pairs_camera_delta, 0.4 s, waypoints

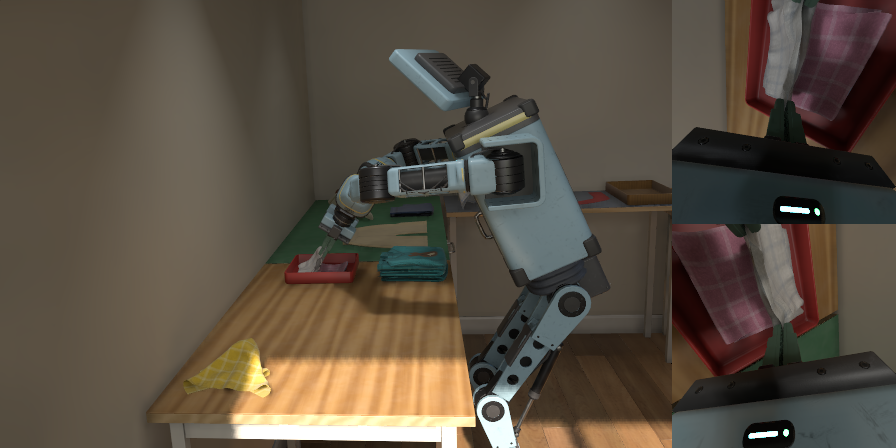R -31 62 2240, -51 84 20, -85 -52 1, 2. L -41 93 2129, -47 82 33, 87 50 0, 3. Base. Camera 1430, -6 -97 -22

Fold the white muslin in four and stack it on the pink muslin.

R: position x=+31 y=+24 z=+0 rotation rx=+0.0 ry=+0.1 rz=+0.0 grip=-2 | L: position x=+31 y=+19 z=-1 rotation rx=-0.1 ry=+0.0 rz=+0.0 grip=-1 | base forward=+0 left=+0 turn_left=+0.0
